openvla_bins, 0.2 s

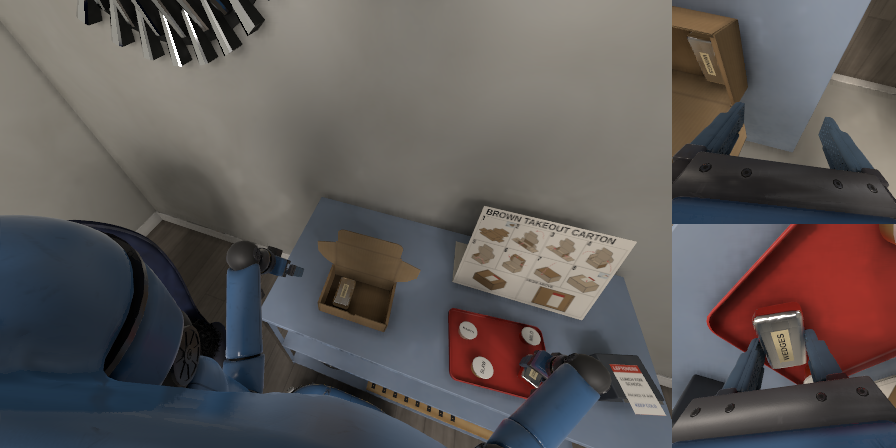R 582 426 769, 16 46 87, -73 -54 42, 52. L -159 138 829, 27 27 92, -92 -21 33, 94. Base. Head 20 52. Camera 1701, 0 -61 -79

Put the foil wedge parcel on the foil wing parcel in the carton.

128 128 128 128 128 128 133 128 128 128 128 128 128 255 128 128 128 128 128
